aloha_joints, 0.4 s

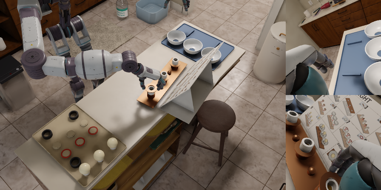R joints 101 26 -86 88 77 -52 7, 781 90 103, -1 0 -100, 56 83 0, 60, tips 21 18 153, 34 98 155, 9 99 155. L joints 116 119 -93 137 56 -76 67, 382 612 194, 0 0 -100, -70 -71 0, 119, tips 22 14 152, 34 -130 153, 9 -130 155. Torso joints 489. Camera 1557 -551 1267, -50 38 -78, 60 80 0
[2.032, 2.085, -1.622, 2.394, 0.974, -1.325, 1.163, 1.00, 0.022, 0.014, 0.152, 0.034, -0.130, 0.153, 0.009, -0.130, 0.155, 1.770, 0.457, -1.502, 1.537, 1.344, -0.912, 0.126, 0.51, 0.021, 0.018, 0.153, 0.034, 0.098, 0.155, 0.009, 0.099, 0.155, 0.489]

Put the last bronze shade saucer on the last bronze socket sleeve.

[2.034, 2.086, -1.619, 2.394, 0.977, -1.326, 1.161, 1.00, 0.022, 0.014, 0.152, 0.033, -0.130, 0.153, 0.009, -0.130, 0.155, 1.749, 0.453, -1.526, 1.524, 1.324, -0.875, 0.124, 0.38, 0.022, 0.034, 0.151, 0.032, 0.091, 0.153, 0.009, 0.090, 0.154, 0.488]
